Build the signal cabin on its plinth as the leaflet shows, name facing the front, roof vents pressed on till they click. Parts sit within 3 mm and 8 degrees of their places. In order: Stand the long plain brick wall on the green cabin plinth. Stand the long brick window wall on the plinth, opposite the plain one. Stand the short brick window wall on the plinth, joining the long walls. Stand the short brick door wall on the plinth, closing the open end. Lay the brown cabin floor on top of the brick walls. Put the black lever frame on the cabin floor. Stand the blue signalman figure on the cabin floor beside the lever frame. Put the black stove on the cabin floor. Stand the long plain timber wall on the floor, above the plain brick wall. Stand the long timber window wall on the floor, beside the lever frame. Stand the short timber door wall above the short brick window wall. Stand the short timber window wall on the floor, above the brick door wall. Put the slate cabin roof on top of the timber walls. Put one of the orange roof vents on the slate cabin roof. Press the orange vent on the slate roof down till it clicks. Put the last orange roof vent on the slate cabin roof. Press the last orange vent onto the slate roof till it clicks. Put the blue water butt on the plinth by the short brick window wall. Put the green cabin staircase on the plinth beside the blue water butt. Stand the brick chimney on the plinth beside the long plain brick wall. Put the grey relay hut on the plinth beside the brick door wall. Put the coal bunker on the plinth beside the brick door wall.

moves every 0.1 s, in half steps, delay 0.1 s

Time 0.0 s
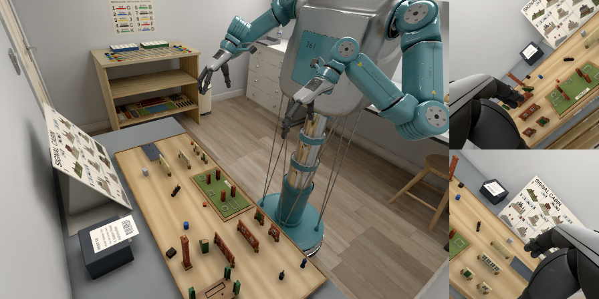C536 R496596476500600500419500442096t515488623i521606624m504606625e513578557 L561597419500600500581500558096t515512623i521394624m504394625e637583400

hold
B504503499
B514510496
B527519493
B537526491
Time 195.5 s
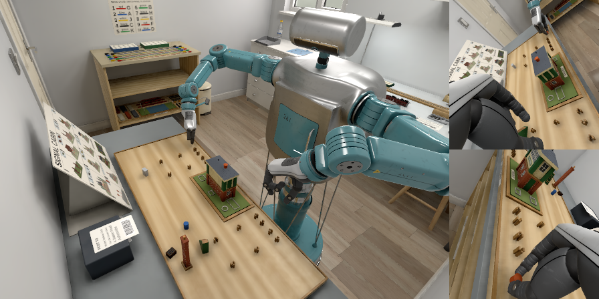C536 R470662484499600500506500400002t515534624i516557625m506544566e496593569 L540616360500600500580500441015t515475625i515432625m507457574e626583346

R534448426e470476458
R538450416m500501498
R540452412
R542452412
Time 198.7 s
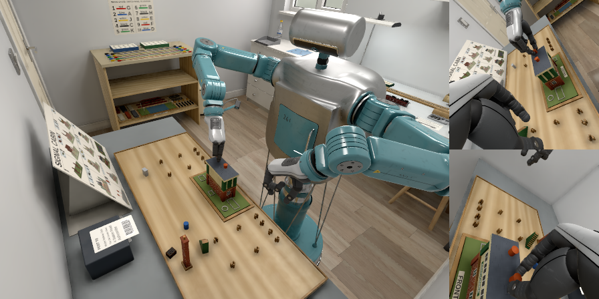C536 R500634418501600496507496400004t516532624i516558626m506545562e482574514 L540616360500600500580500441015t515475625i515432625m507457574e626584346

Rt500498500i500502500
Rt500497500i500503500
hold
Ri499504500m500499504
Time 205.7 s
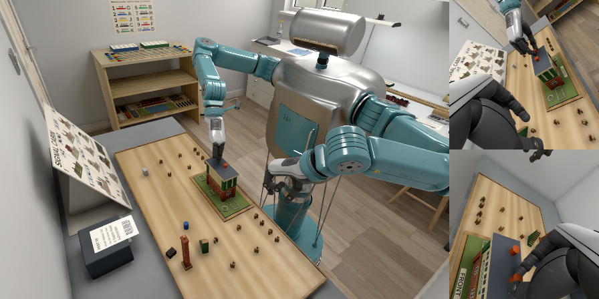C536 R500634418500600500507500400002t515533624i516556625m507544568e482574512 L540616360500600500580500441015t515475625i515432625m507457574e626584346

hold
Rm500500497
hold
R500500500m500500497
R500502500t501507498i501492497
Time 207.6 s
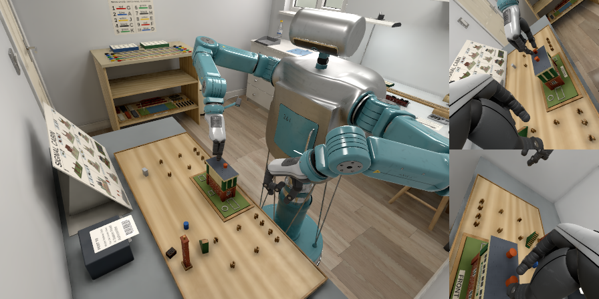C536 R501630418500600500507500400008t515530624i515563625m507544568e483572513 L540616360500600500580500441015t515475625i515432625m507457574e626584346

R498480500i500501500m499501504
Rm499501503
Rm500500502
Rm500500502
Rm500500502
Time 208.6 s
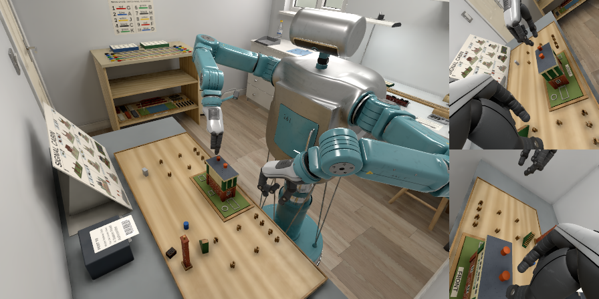C536 R497626424500600500508500400012t515528624i515566625m506544574e482572521 L533620361501600502586500449015t515475625i515432625m507457574e621584346

R446482581500490500500e502514580 L418548508506462498500
R444480583500490500500 L418548508506462498500
R444482583500492500500 L418550508508462498500
R444482583502492500500 L418550508508462500500
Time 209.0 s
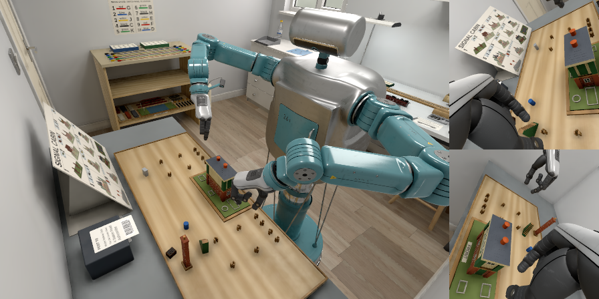C536 R485622441500600500515500401012t515528624i515566625m506544574e483576538 L517630363503600508596499473015t515475625i515432625m507457574e608586347

R444482583502492500500 L416548508508462500500
R444480581502492500500 L418548508508462500500
R446482577500492500500e514508547 L420546508508462500500
R455484566500494500500e514506537 L428544506506462502500
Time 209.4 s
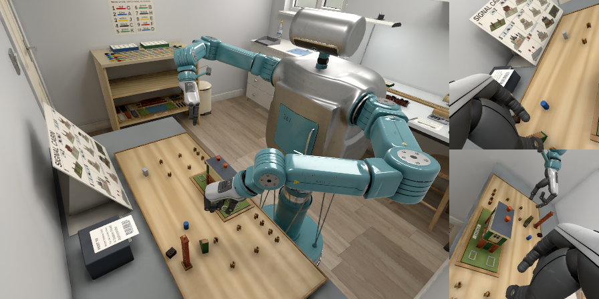C536 R474618459500600500521500402012t515528624i515566625m506544574e487579551 L499640365501599514600499499015t515475625i515432625m507457574e593589351

R467488550502496500500e513502525 L442536503506460504500
R480494531502496500500 L452534504506464502500
R491496512 L450534504506472502500e453506526
L452538506504482502500
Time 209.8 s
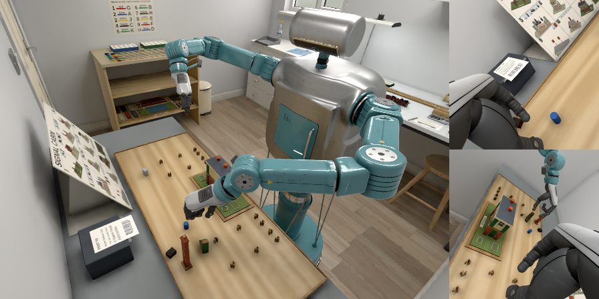C536 R468616468500600500524500403012t515528624i515566625m506544574e488580554 L487647366496598519597499525015t515475625i515432625m507457574e583590356

L460536504502488502500
L476530501
R500500500 L490516500
hold
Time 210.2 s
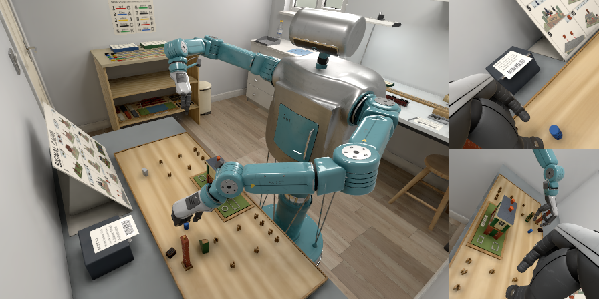C536 R467616468500600500524500403012t515528624i515566625m506544574e488579554 L480654367494598520595500532015t515475625i515432625m507457574e577594360

L500500500
hold
L500500502
L498508510
L495520520
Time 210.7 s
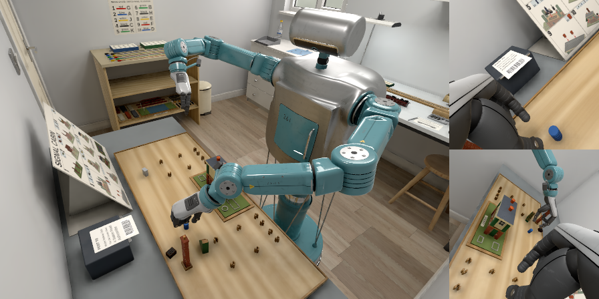C536 R467616468500600500524500403012t515528624i515566625m506544574e488579554 L480655367493598520595500532015t515475625i515432625m507457574e577594360

L493532526
L493538528
L495538518
L498534508
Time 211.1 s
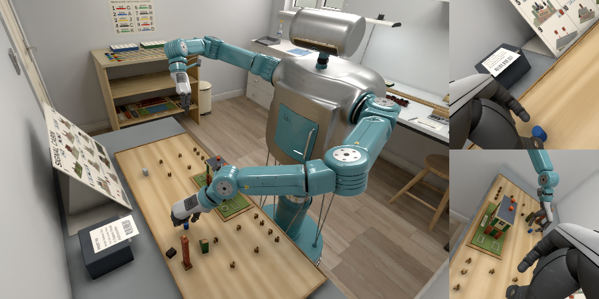C536 R467616468500600500524500403012t515528624i515566625m506544574e488579554 L478662372493598520595500532015t515475625i515432625m507457574e575598362

L498520502
L500508500
hold
Lt500496500i500502500
Lt500493500i500505500
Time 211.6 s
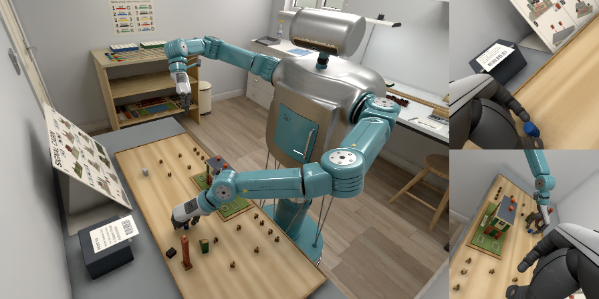C536 R467616468500600500524500403012t515528624i515566625m506544574e488579554 L478665372493598520595500532015t515475625i515432625m507457574e575599363

hold
Lt500494500i500505500
Lt500495500i500505500
Lt500495500i500505500
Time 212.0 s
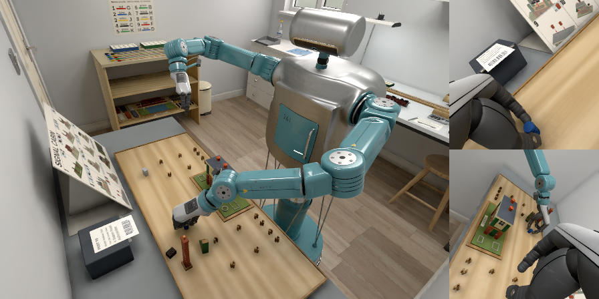C536 R467616468500600500524500403012t515528624i515566625m506544574e488579554 L478665372493598520595500532005t515467625i515437626m507457574e575599363

Lt500498499i500502499
Lt501495498i501505498m500500499
Lt501491497i501509497m500500497
Lt501489497i502510497
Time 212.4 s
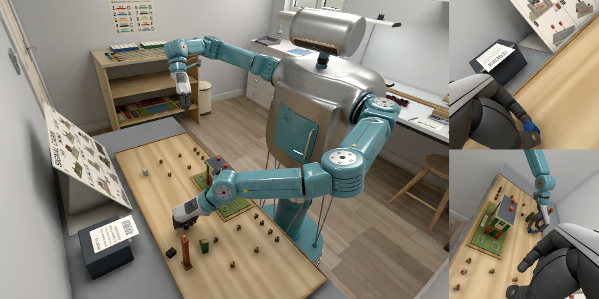C536 R467616468500600500524500403012t515528624i515566625m506544574e488579554 L478665372493598520595500532003t515466624i515439625m507456574e575599363

Lm500500497
Lm500500497
Lt501490497i501510497m500500497
Lm500500497
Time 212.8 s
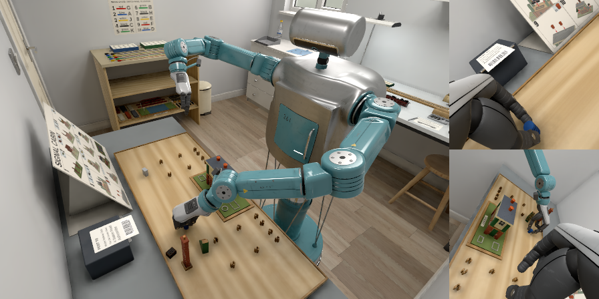C536 R467616468500600500524500403012t515528624i515566625m506544574e488579554 L478665372493598520595500532002t515465624i516439625m507456570e575599363

hold
Lm500500497
L504492502
L510478506m500500497
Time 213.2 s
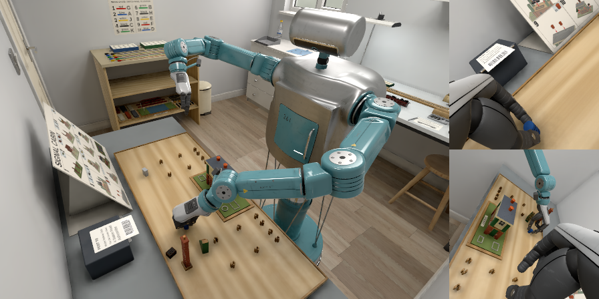C536 R467616468500600500524500403012t515528624i515566625m506544574e488579554 L478665372493598520595500532002t515465624i516439625m507456567e575599362

L527470515
L552470533m500499498e542464468
L574474544
L586480550
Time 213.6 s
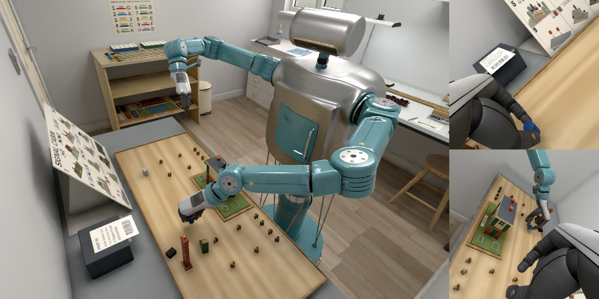C536 R467616468500600500524500403012t515528624i515566625m506544574e488580554 L486659377493598520595501532003t515465624i516439625m507456564e583593357

L588490552
L584500552
L570510544e537502484
L547520530
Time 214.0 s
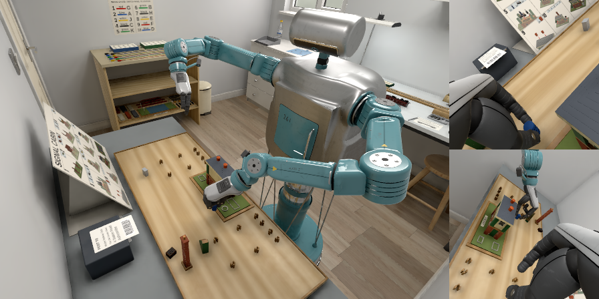C536 R467616468500600500524500403012t515528624i515566625m506544574e488580554 L503657388492598519595501532003t515465624i516439625m507455564e593592351

L525522515
hold
hold
L500500500
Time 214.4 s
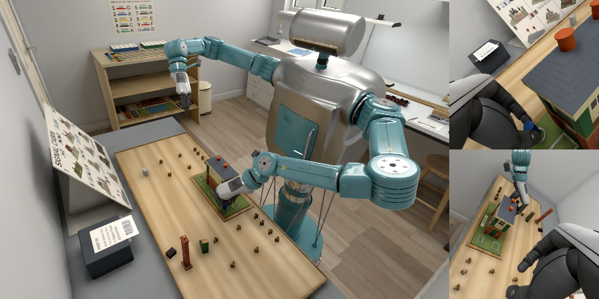C536 R467616468500600500524500403012t515528624i515566625m506544574e488580554 L508660390493598520595500532003t515465624i515439625m507455564e595594351

hold
hold
L500506502
L500510504498500502500
L500512504
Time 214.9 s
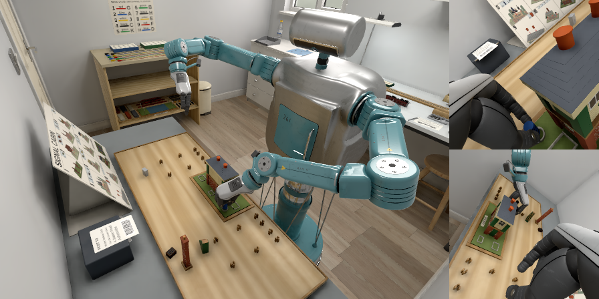C536 R467616468500600500524500403012t515528624i515566625m506544574e488580554 L508661391493598519595501532003t515465624i516439625m507455564e594594351

L500512502
hold
L500504500
hold
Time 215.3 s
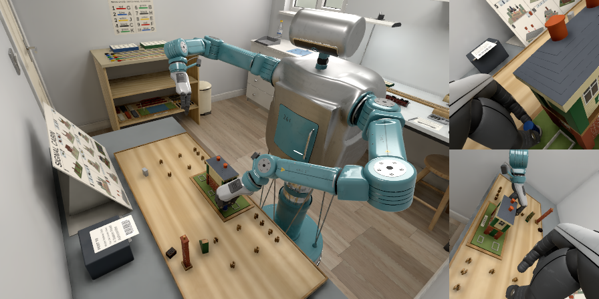C536 R467616468500600500524500403012t515528624i515566625m506544574e488580554 L508663391492598519595501532004t515466624i515439625m507455563e594596351

hold
Lt501492498i501508498m500500499
Lt500497499i500503499
Lt500501500i500499500m500500501
Lt500501500i500499500m500500501
Lt500502500i500498500
Lt500502500i500498500
Lt500504500i500496500
Lt500504500i500497500m500500502
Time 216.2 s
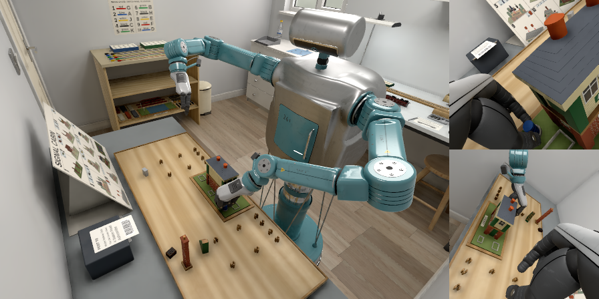C536 R467616468500600500524500403012t515528624i515566625m506544574e488580554 L508663391492598519595501532007t515468624i515436625m507455564e594596351

Li500499500
Lt500502500m500502505
L500498500m499501504
L500486500
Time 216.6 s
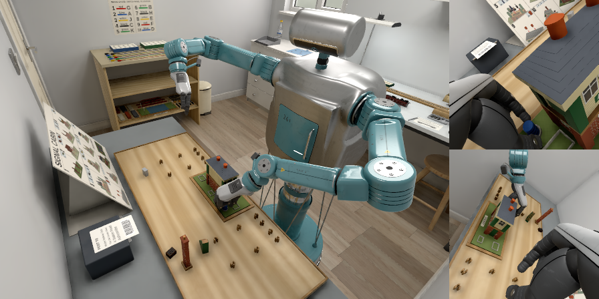C536 R467616468500600500524500403012t515528624i515566625m506544574e488580554 L508663391492598519595501532011t515472624i515434626m507456567e594596351

L500472500m500500502
L498466500m500500502
L500470500m500500502
L500480500m500500502
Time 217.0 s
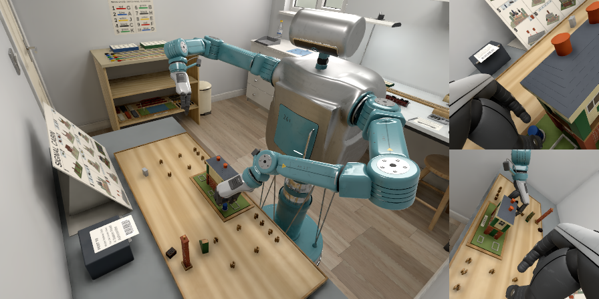C536 R467616468500600500524500403012t515528624i515566625m506544574e488580554 L508658391492598519595501532011t515472624i515434626m506457570e595592351

Lm500500502
Lm500500502
Lm500500502
Lm500500502
L496498490498500500500t500504500i499496500
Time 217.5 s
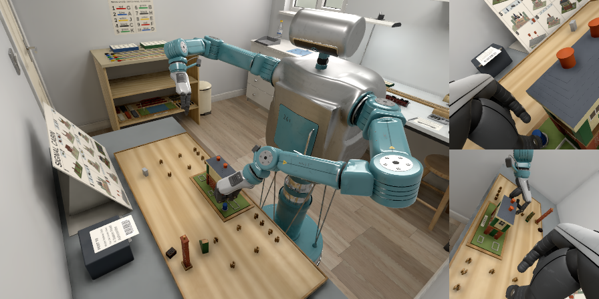C536 R467616468500600500524500403012t515528624i515566625m506544574e488580554 L508656391492598519595501532011t515472624i515434626m506457573e595592351

L489494471492500498500e496482502
L478490449484500493500i500497500
L468484426478500491500
L460480412472500491500
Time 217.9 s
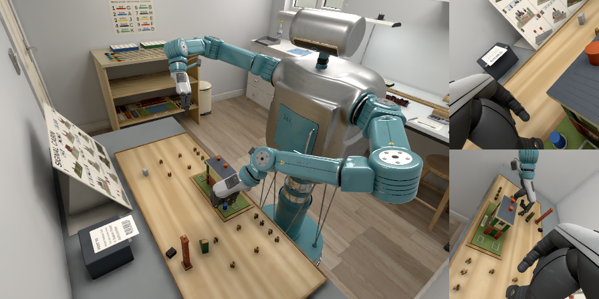C536 R467616468500600500524500403012t515528624i515566625m506544574e488580554 L504654381496599509595501532017t515476624i515431626m506457574e593588352

L459480406469502488500
L460482412467502488500e463476520
L466486422468500490500e465480520
L473494437474500493500
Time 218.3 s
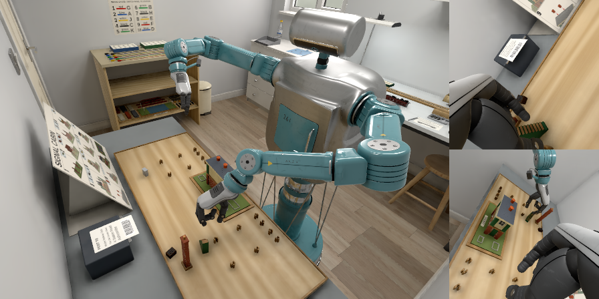C536 R467616468500600500524500403012t515528624i515566625m506544574e488580554 L496651362504599487595500531017t515476624i515431626m506457574e586583355

L480504451484500495500
L488510465
L493506484
hold
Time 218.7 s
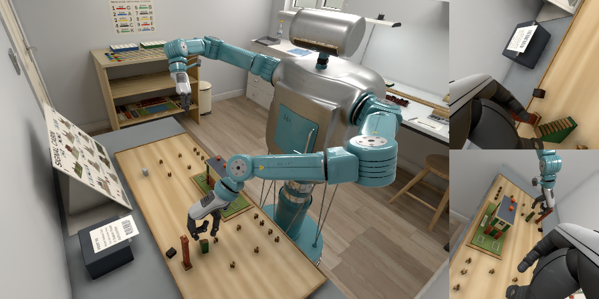C536 R467616468500600500524500403012t515528624i515566625m506544574e488580554 L493651354507598480595500531017t515476624i515431626m506457574e583584357

hold
hold
L500514504
L500528506
L500538508
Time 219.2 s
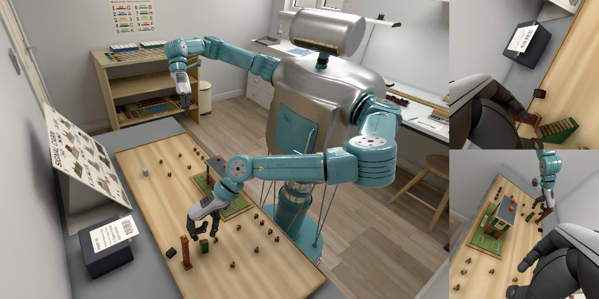C536 R467616468500600500524500403012t515528624i515566625m506544574e488580554 L493653354506598480595500531017t515476624i515431626m506457574e582586357

L498540506500498500500
L500538504
L500530502
L500516502
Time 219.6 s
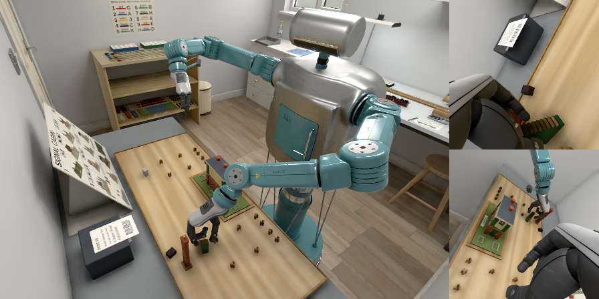C536 R467616468500600500524500403012t515528624i515566625m506544574e488580554 L493661355507598480595500532017t515476624i515431626m506457574e581590358

hold
L500500500
Lt501496500i500503500
Lt501494500i500505500
Li500505500
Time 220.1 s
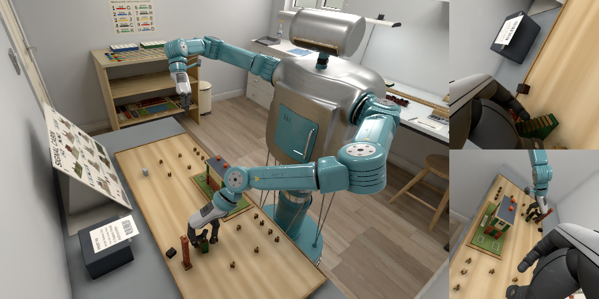C536 R467616468500600500524500403012t515528624i515566625m506544574e488580554 L493662356507598480595500532014t515474624i515432626m506457574e581591358

Lt500495500i500506500
Lt500496500i500506500
Lt499496500i500506500
Lt500499499i500502499
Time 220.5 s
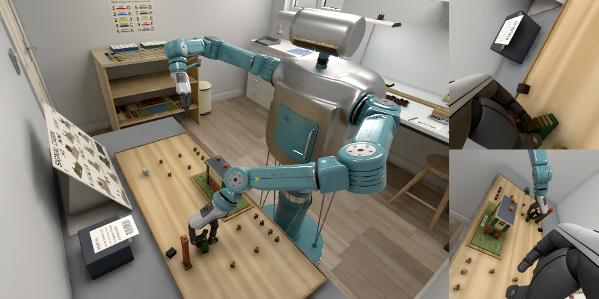C536 R467616468500600500524500403012t515528624i515566625m506544574e488580554 L493662356507598480595500532006t515469625i515438626m506457574e581591358

Lt500495498i501506498m500500499
Lt501490497i502510497m500500497
Lt501488496i502511496
Lt501488497m500500497
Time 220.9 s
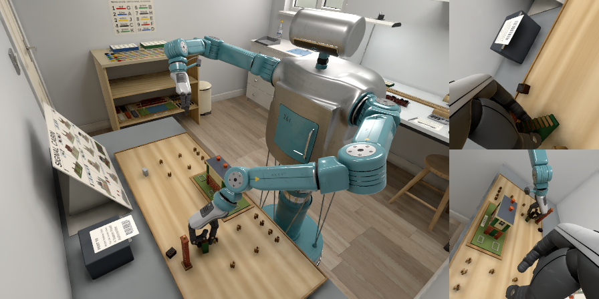C536 R467616468500600500524500403012t515528624i515566625m506544574e488580554 L493662355507598480595500532005t515468624i516440626m506457572e581591358

Lt501488497i501511496m500500497
Lm500500497
Lm500500497
hold
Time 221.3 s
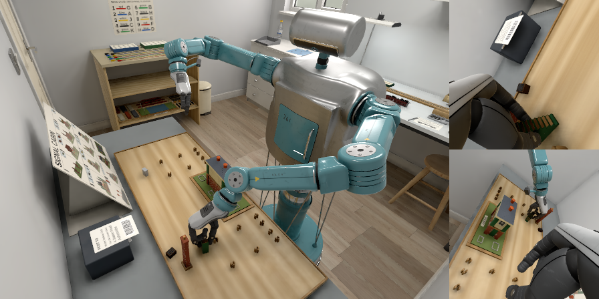C536 R467616468500600500524500403012t515528624i515566625m506544574e488580554 L493662355507598480595500532004t515468624i516440625m507456568e581591358

Lm500500497
L500492500500504500500e500488500
L500478502500508500500m500500497
L506462508500518500500
L513454519500528500500
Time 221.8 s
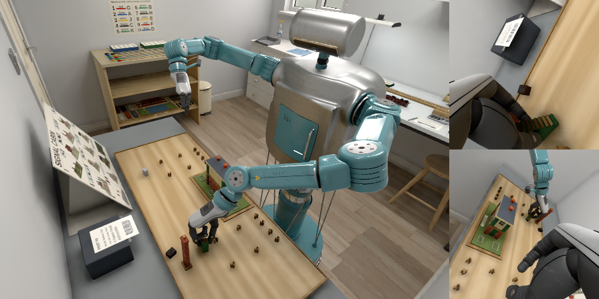C536 R467616468500600500524500403012t515528624i515566625m506544574e488580554 L493659356506598480596500528005t515468624i516440625m507456565e582587357

L515456523500532500500m500499498
L513472523500528500500
L511486519500526500500
L511490517500524500500
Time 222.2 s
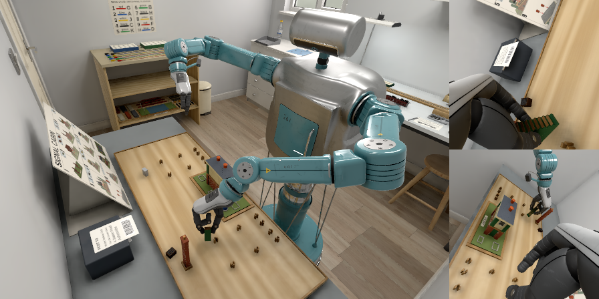C536 R467616468500600500524500403012t515528624i515566625m506544574e488580554 L496652360501598479600500507005t515468624i516440625m507455563e588584354

L509490516500526500500
L507494512502532500500
L507496510502538500500e512496495
L508498508500540500500
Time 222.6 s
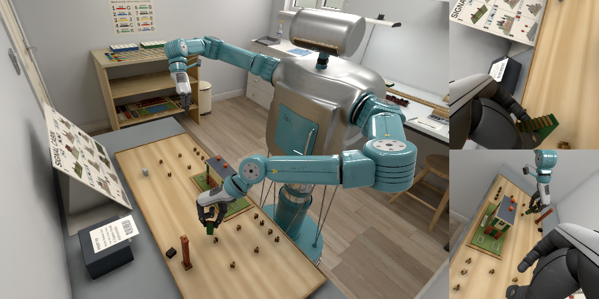C536 R467616468500600500524500403012t515528624i515566625m506544574e488579554 L497650363496598480599500485005t515468624i516440625m507455563e591584353

L507496510500540500500
L509498512500540500500
L509496512500538500500
L509498512500538500500
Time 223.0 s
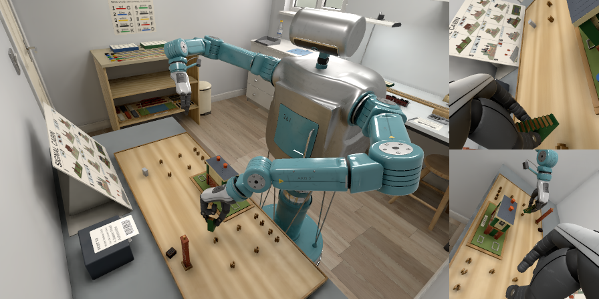C536 R467616468500600500524500403012t515528624i515566625m506544574e488579554 L499650366491598481591501458005t515468624i516440625m507455563e593586351

L509498514500540500500
L511498517500540498500
L511498517500540500500
L511498519500540500500
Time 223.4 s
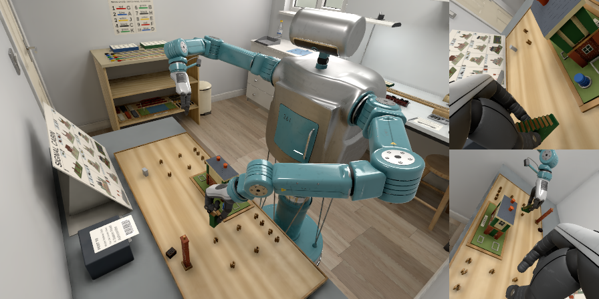C536 R467616468500600500524500403012t515528624i515566625m506544574e488579554 L501649369486598485575500434005t515468624i516440625m507455563e594590351

L513500519500540500500
L513500521500540500500
L513500521498540500500e488506505
L513500523498540500500e488502505
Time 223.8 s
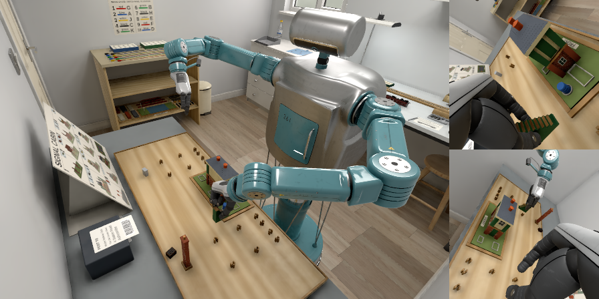C536 R467616468500600500524500403012t515528624i515566625m506544574e488579554 L504649373482598489553500415005t515468624i516440625m507455563e592594352

L513498521500538500500
L513500521500538498500
L513500521500538498500
L513500521500540500500
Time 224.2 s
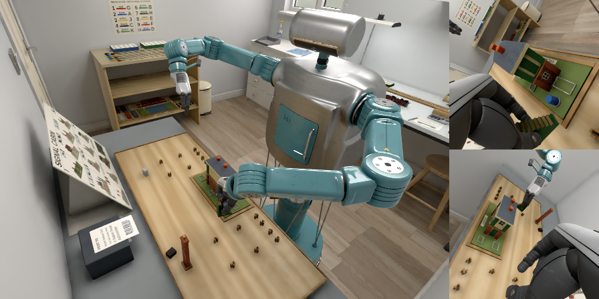C536 R467616468500600500524500403012t515528624i515566625m506544574e488580554 L506649378480598494527500404005t515468624i516440625m507455563e589595353

L511500521500540500500
L509500518500538500500
L509500516500538500500e473498515
L509502514500538498500
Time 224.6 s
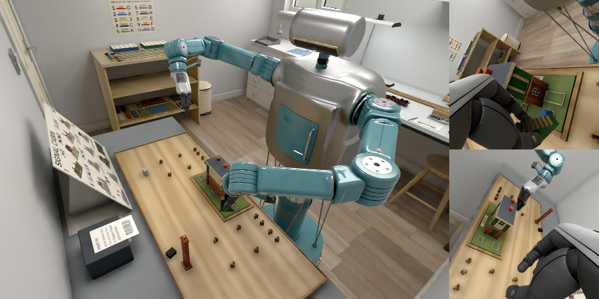C536 R467616468500600500524500403012t515528624i515566625m506544574e488579554 L508649382478598500499500400005t515468624i516440625m507455563e584596356

L509502514500540498500
L507502514500540500500
L507502512500538500500
L507502512498538500500
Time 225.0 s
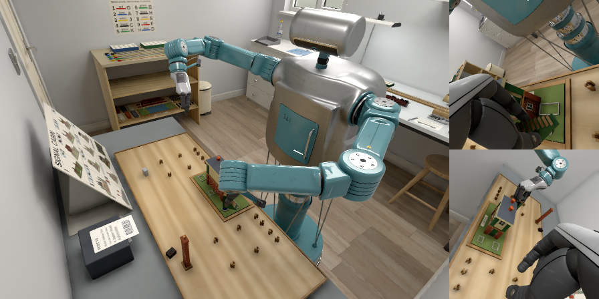C536 R467616468500600500524500403012t515528624i515566625m506544574e488579554 L510649386480598507470500404005t515468624i516440625m507455563e578597360

L505502512498540500500
L504502510500540500500
L504502510500536498500t502488496e473494525
L505502510500528500500e479492517
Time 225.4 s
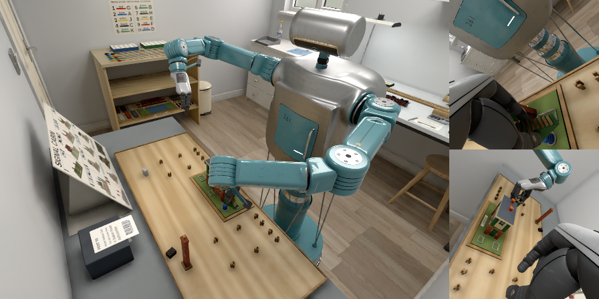C536 R467616468500600500524500403012t515528624i515566625m506544574e488579554 L512650388482598512445500417005t515468624i516440625m507455563e572597365

L505502510498524500500
L504504510498524500500
L507514520500526500500
L512528539500530500500
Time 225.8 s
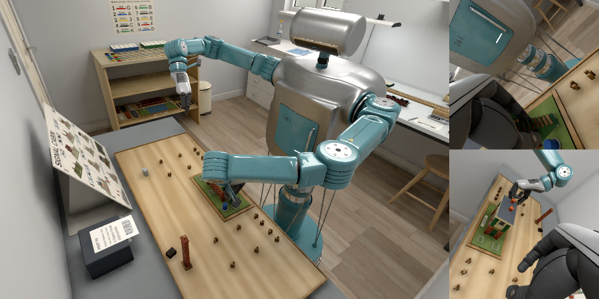C536 R467616468500600500524500403012t515528624i515566625m506544574e488579554 L513650390485598514430500428005t516467624i516440625m507455563e569597368

L512536541500530500500
L505532528500524500500
L499520512500516500500
L500510504
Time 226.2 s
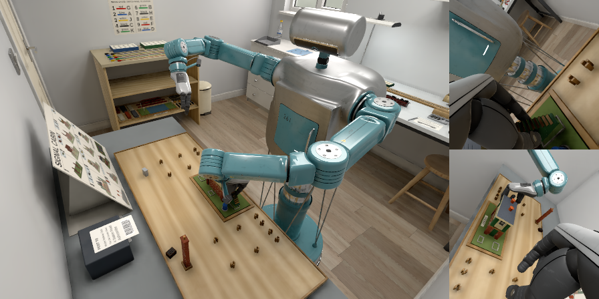C536 R467616468500600500524500403012t515528624i515566625m506544574e488579554 L514657397488598517418500443005t516467624i516440625m507455563e566600371

hold
hold
hold
L498504502500500498500
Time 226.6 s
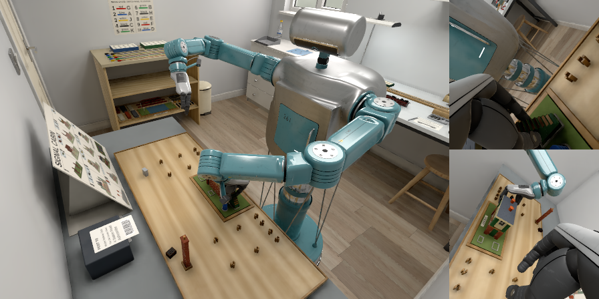C536 R467616468500600500524500403012t515528624i515566625m506544574e488579554 L515658398488598517417500444005t516467624i516440625m507455563e566600371

L498512504
L498516504
L498514502500502500500
hold
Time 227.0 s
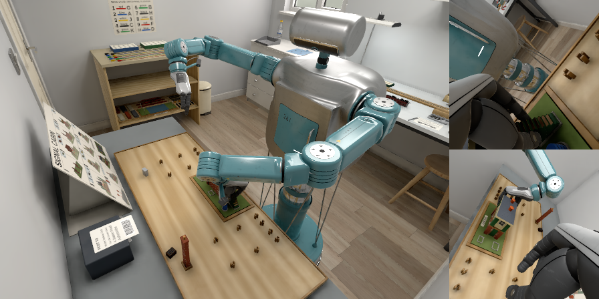C536 R467616468500600500524500403012t515528624i515566625m506544574e488579554 L514660398489598518416501445005t516467624i516440625m507455563e565602373

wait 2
Lt500494499i501506499
Lt499500500i500501500
Lt500501500i500499500
Lt500501500i500499500
Lt501502500i500498500
Lt501503500i500497500
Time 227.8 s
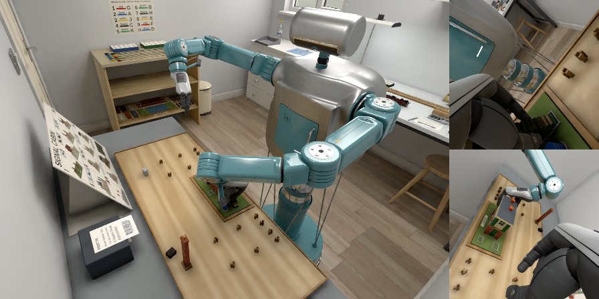C536 R467616468500600500524500403012t515528624i515566625m506544574e488579554 L514660398489598518416501445008t516470624i515437626m507455563e565602373

Li500497499
Lt500502500m500501503
Lt499501500i500498500m500501505
Lt499501500m500502507
